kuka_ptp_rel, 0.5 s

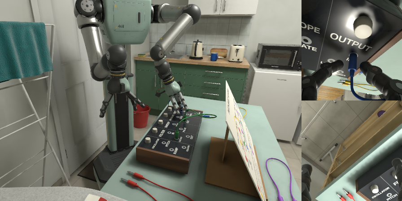R joints 19 -3 3 100 -8 -118 -85, 570 -235 952, 0 0 -100, 0 100 0, 126, tips 0 -76 145, 23 103 129, 0 74 147, -23 103 129. L joints 91 1 -130 91 -74 -16 153, 539 125 890, 25 39 -89, -86 51 -3, 26, tips 0 22 145, 23 -101 131, 0 -21 147, -23 -103 129. Torso joints 852. Base. Camera 1259 -475 1281, -81 46 -36, 49 87 1

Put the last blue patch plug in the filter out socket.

R: PTP_REL {A1 -0.39, A2 0.06, A3 0.00, A4 -0.39, A5 -0.04, A6 1.15, A7 0.04}
L: PTP_REL {A1 6.16, A2 -2.20, A3 4.14, A4 6.36, A5 -5.07, A6 5.30, A7 5.93}
L: GRIP(25.5)
L: SET_index({index_x 0.0, index_y -1.0, index_z -0.9})
SET_torso({t1 5.3})
